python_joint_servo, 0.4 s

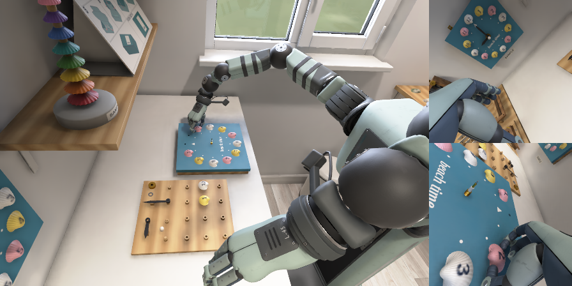R joints 121 69 32 73 29 -39 -114, 495 -472 32, 0 0 -100, 72 70 0, 18, tips 13 18 91, 14 59 92, 5 37 56, -8 35 50. L joints 151 32 56 96 67 -18 -28, 527 193 334, 0 0 -100, -100 0 0, 81, tips 13 10 103, 18 -89 104, 3 -89 105, -11 -90 102. Torso joints 672. Base. Camera 615 303 672, -19 -72 -67, -98 19 7
right.servo_j([2.120, 1.206, 0.550, 1.278, 0.513, -0.679, -1.988])
right.gripper.move(0.018)
right.move_thumb(0.013, 0.018, 0.091)
right.move_index(0.014, 0.059, 0.092)
right.move_middle(0.005, 0.037, 0.056)
right.move_ring(-0.008, 0.035, 0.050)
left.servo_j([2.638, 0.565, 0.976, 1.682, 1.175, -0.311, -0.497])
left.gripper.move(0.081)
left.move_thumb(0.013, 0.010, 0.103)
left.move_index(0.018, -0.089, 0.104)
left.move_middle(0.003, -0.089, 0.105)
left.move_ring(-0.011, -0.090, 0.102)
torso.move(0.672)
base.move(0.000, 0.000, 0.000)

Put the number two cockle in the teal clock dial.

right.servo_j([2.119, 1.207, 0.550, 1.278, 0.512, -0.679, -1.988])
right.gripper.move(0.025)
right.move_thumb(0.012, 0.012, 0.091)
right.move_index(0.013, 0.065, 0.092)
